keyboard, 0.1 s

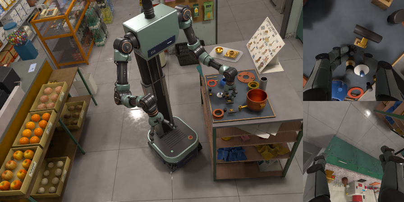R -153 1126 836, 17 96 -24, 81 0 59, 126, tips 0 -75 146, 12 74 147, -12 74 147. L 331 1366 1279, 0 100 1, -95 0 -32, 24, tips 0 21 146, 12 -20 147, -12 -20 147. Base. Camera 2268, -14 70 70, 98 19 0

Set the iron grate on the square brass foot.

L> f1
